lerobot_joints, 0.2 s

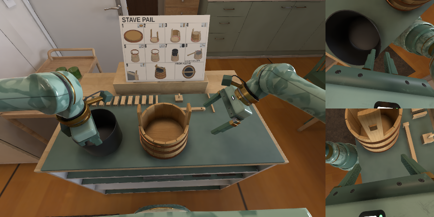R joints 52 59 -51 116 119 -87 -19, 414 -188 159, 0 56 -83, 100 0 0, 110. L joints 94 55 -96 135 114 -103 53, 340 204 167, 2 1 -100, -87 -50 -2, 24. Torso joints 356. Base. Camera 135 -3 566, 62 -2 -78, -3 -100 0
{"right_j1.pos": 51.5, "right_j2.pos": 59.0, "right_j3.pos": -51.1, "right_j4.pos": 115.6, "right_j5.pos": 118.6, "right_j6.pos": -86.5, "right_j7.pos": -19.2, "right_grip.pos": 100, "left_j1.pos": 93.7, "left_j2.pos": 55.1, "left_j3.pos": -96.4, "left_j4.pos": 135.4, "left_j5.pos": 114.0, "left_j6.pos": -103.0, "left_j7.pos": 52.7, "left_grip.pos": 22, "t1.pos": 355.6, "forward.pos": 0.0, "left.pos": 0.0, "turn_left.pos": 0.0}

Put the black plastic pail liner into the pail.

{"right_j1.pos": 51.5, "right_j2.pos": 59.0, "right_j3.pos": -51.1, "right_j4.pos": 115.5, "right_j5.pos": 118.6, "right_j6.pos": -86.5, "right_j7.pos": -19.3, "right_grip.pos": 100, "left_j1.pos": 90.9, "left_j2.pos": 54.4, "left_j3.pos": -97.5, "left_j4.pos": 134.7, "left_j5.pos": 110.0, "left_j6.pos": -102.0, "left_j7.pos": 53.1, "left_grip.pos": 22, "t1.pos": 355.5, "forward.pos": 0.0, "left.pos": 0.0, "turn_left.pos": 0.0}
